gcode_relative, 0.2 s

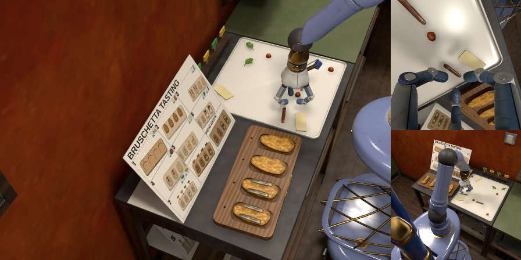R 439 40 75, 0 6 -100, -43 90 5, 32, tips 0 -24 133, 21 12 133, -21 12 133. Base. Camera 186 1116 1309, 31 -54 -78, -90 -43 -7

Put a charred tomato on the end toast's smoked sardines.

G91 G1 X2.0 Y-50.7 Z-1.2 A-1.6 B-0.2 C2.7 S32.5
